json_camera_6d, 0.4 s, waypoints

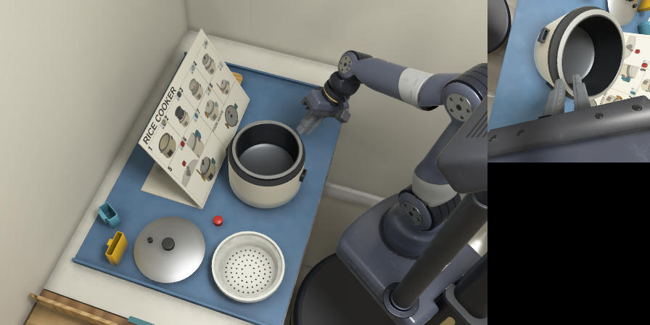R 160 -88 1377, -48 61 63, -80 0 -60, 15. Base. Camera 2199, 0 -53 -85
{"arm": {"position": [0.160, -0.088, 1.377], "rotation": [0.367, 0.789, -0.492, -0.799, -0.004, -0.601], "gripper": 0.015}, "base": [0.000, 0.000, 0.000]}

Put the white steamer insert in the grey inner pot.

{"arm": {"position": [0.160, -0.087, 1.377], "rotation": [0.367, 0.789, -0.492, -0.799, -0.004, -0.601], "gripper": 0.015}, "base": [0.000, 0.000, 0.148]}
